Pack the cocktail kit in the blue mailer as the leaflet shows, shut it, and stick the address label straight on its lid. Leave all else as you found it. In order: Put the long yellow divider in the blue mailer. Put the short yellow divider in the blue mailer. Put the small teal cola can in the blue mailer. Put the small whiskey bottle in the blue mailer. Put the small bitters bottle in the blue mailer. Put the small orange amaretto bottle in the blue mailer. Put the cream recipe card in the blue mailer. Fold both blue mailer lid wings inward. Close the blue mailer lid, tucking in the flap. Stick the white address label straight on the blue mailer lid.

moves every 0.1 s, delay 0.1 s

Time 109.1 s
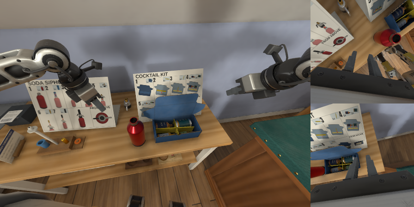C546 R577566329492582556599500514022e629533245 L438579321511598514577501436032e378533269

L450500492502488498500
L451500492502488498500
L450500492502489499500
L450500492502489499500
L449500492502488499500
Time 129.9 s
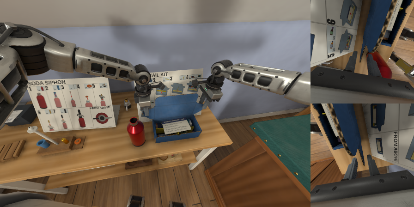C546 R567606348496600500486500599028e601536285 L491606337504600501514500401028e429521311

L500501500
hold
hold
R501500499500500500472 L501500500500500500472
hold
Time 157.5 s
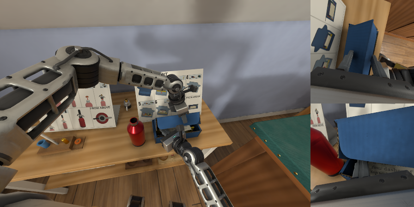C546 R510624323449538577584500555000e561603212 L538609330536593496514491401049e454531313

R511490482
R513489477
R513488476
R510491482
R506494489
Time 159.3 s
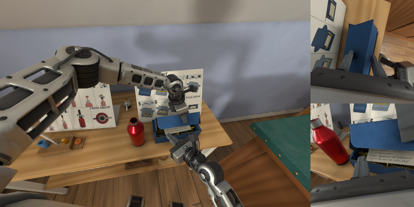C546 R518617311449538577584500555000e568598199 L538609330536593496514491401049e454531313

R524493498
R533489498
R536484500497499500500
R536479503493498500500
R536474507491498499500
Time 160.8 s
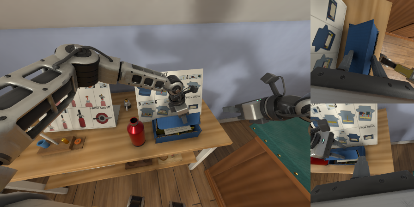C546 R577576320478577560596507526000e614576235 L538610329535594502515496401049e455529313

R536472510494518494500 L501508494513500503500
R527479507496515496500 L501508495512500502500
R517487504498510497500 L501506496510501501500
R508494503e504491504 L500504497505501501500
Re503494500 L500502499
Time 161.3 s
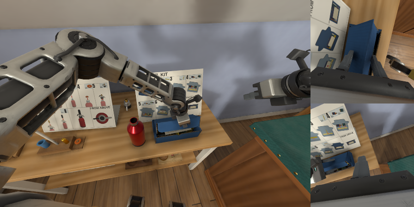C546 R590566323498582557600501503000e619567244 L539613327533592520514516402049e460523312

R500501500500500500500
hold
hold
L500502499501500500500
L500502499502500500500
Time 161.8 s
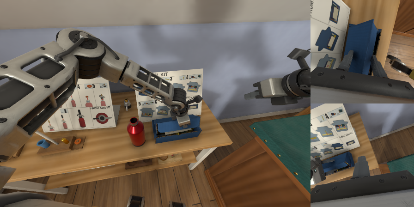C546 R590566323498582558600501503000e619567243 L539613327533592521514517403049e460523312

L500503499503500501500e508495498
L500504498505500501500e509496498
L500505498506500501500
L500506498506500502500
L500506498506500502500
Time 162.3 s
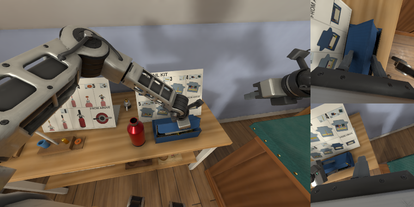C546 R590567323498582558600501503000e619567243 L539614326531590529514526404049e464522311

L500506498506500501500
L500506498505500501500
L500506498505500502500e503509500
L500506498506500502500e503510500
L500506499506500501500e502510500
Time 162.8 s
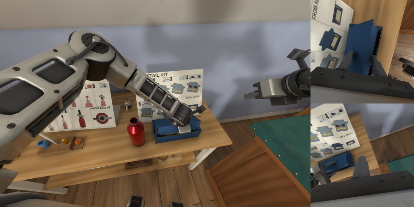C546 R589567323498582558600501503000e619567243 L539617325529587540514537408049e466525311

L500506499505500501500e502510500
L500505499504500501500e505508499
L500504499503500501500
L500504499502500501500
hold
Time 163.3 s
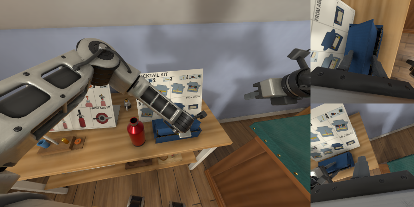C546 R589567323498582558600501503000e619567243 L539618325528584547513545412049e468528311

hold
hold
L500501500499500500503
L500501500497500500500
L500500500494499499500
L500499499491498499500
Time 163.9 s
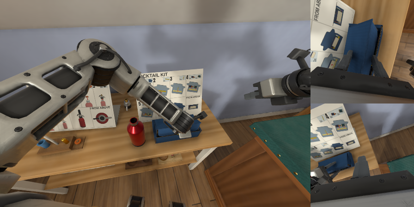C546 R589567323498582558600501503000e619567243 L539618324528585544513542410053e467527311

L500499499489498499500
L500500498488499499500
L500501496488500498512
L500503495489500498500
L501505493490500498512
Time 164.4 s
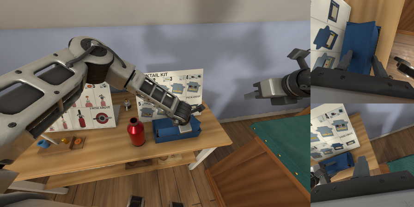C546 R589567323498582558600501503000e619567243 L539618323530591527516524404066e463527312

L502504493490500498500
L502506492491500499500
L502508493493500499500e499505501
L501508494494501499500
L501508494494501499500
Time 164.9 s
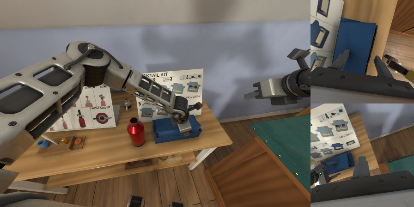C546 R590567323498582558600501503000e619567243 L540619321532593516517511402070e461530312

L501508494495500499500
L501507496
L501507497497500500500
L501508497
L501508497
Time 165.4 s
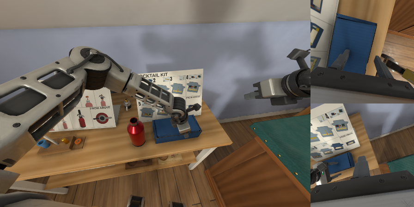C546 R589567323498582558600501503000e619567243 L540623320533594511517505402070e461533312

L501507497
L501507498
L501509498
L501510497
L500500499499500500500
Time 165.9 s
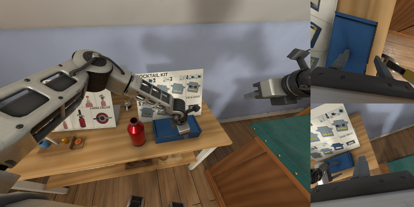C546 R590567323498582558600500503000e619567243 L540624321533594512517507402070e461534313

L500500499498501500500
L501501499
hold
L501501499
hold
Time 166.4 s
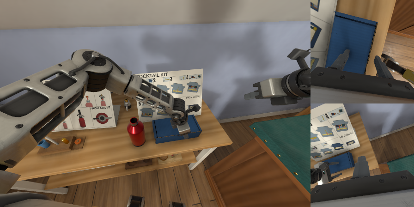C546 R589567323498582558600501503000e619567243 L540624320533594511517506402070e461533312

L501499498498500499500
L501494497
L500487498
L500476500
L496470502500499500500
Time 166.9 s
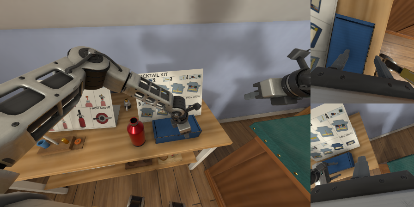C546 R589567323498582558600501503000e619567243 L540616320533594510517504402069e459530313

L485471505500495499500
L472474507501491498500
L462476510501488497500
L458477512501486496500e457476496
L456478512502485496500e456480493
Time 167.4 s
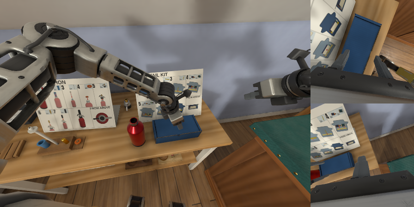C546 R589567323497582557600501503000e619567243 L521602325536591519537505407069e441518312

L456478512502485497500e455484490
L455479512501486497500e455486486
L456478512501486497500
L456478512502485497500
L455478512502485497500
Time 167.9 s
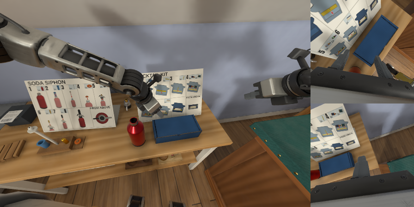C546 R589566323497582558600501503000e619567243 L497589331534588532562504422069e416510304

L455478512502486497500e459494474
L455478512502486497500e461494471
L456478512502485496500
L456478512501485496500e463510468
L455478512501486497500e467514468
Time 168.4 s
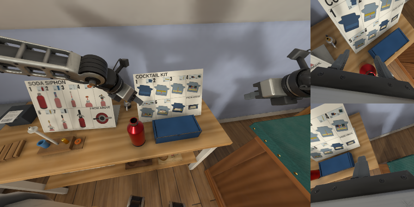C546 R589567323497582558600501503000e619567243 L474578338531585543580501440069e393511288

L455479512502486497500e472511468
L456479511502486497500
L462481509501487498500
L473486508501491498500
L484492505501495499500
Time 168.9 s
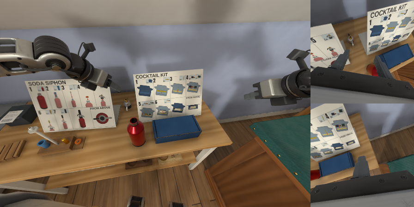C546 R589567323497582557600501503000e619567243 L452567343524582552592497461069e381517272

hold
L499500501
hold
L500500500
B500500499
B500500493
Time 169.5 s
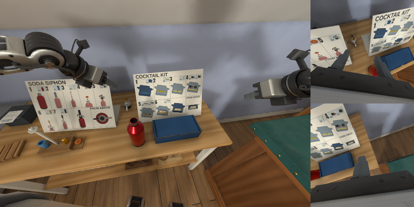C546 R589567323498582557600501503000e619567243 L451567344524582553592498462069e381517272

B500500485
B500500476
L501500500 B500500467
R501500499 B500500458
B500500451
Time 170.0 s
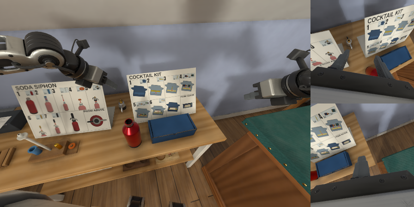C546 R590567323498582557600501503000e619567243 L451567344524582553592498462069e381517272

L501500500 B500500445
B500500439
B500500433
R501500500 B500500428
B500500424
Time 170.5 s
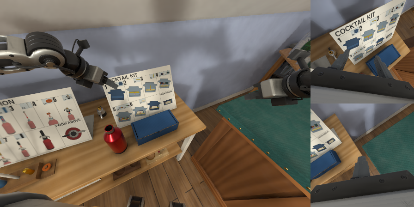C546 R590567323497582558600501503000e619567242 L452567344524582552592498462069e381517272

L501500500 B500500422
B500500421
B500500420
B500500421
B500500422
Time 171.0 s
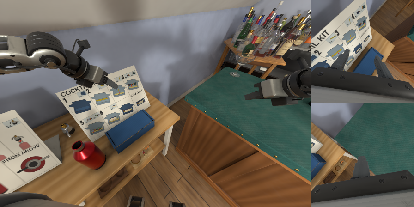C546 R590567323497582558600501503000e620567239 L452567344524582552592498462069e382517276

B500500425
B500500428
L499500500 B500500433
B500500438
B500500444
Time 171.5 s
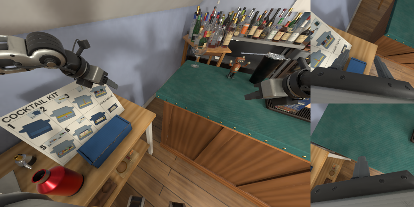C546 R590567323497582558600501504000e620567240 L452567344523582552592498462069e382517275

B500500451
B500500459
R499500500 B500500467
L499500500 B500500475
B500500483
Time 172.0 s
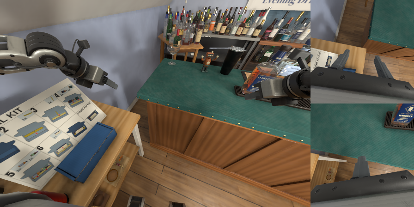C546 R590567323497582558600501503000e619567242 L451567344523582553592498462069e381517272

R499500501 L499500499
B496500499
L499500500 B488500501
B478500500
B469500500
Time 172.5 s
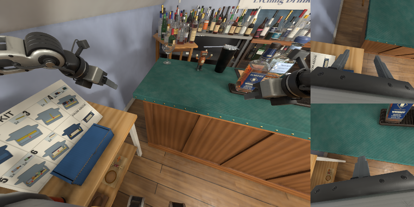C546 R589567323498582557600501503000e619567241 L451567343524582552592498462069e380517269

B460500500
B452500500
B445500500
B440500500
B437500500
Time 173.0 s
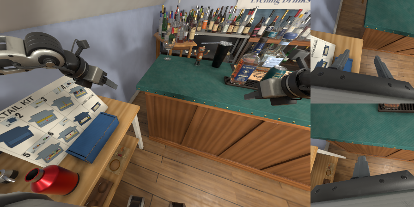C546 R589567323498582557600501503000e619567239 L451567343524582552592498462069e380517268

B435500500
B433500500
B433500500
B435500500
B439500500
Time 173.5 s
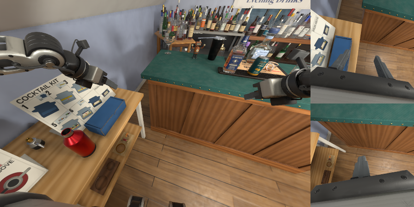C546 R589567323498582558600501503000e619567240 L451567344524582553592498462069e380517268

B443500500
B449500500
B456500500
B465500500
B474500500
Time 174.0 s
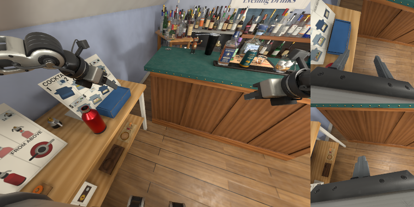C546 R590567323498582558600501503000e619567243 L451567344524582553592498462069e380517272

B483500500
B492500500
B498500504
B500500513
B499500524
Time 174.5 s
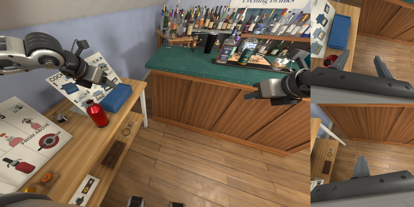C546 R589567323498582558600501503000e619567244 L451567343523582553592498462069e380517270

R499499500 L499500499 B497500535
L499500499500499500500 B496500545
R499500500 B496500553
L499500500 B496500560
B496500567
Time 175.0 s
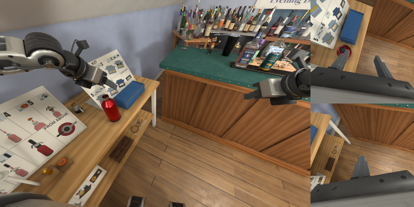C546 R589567324498582557600501503000e618567246 L451567343523582553593498463069e379517268

R499500500 B495500572
B495499575
B495499577
B495500577
B495500576
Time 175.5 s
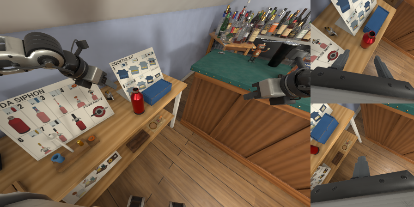C546 R589567324498582557600501503000e618567247 L451567343523582553593498463069e379517267

B496500573
B496499569
B496499563
B496500555
B497500547
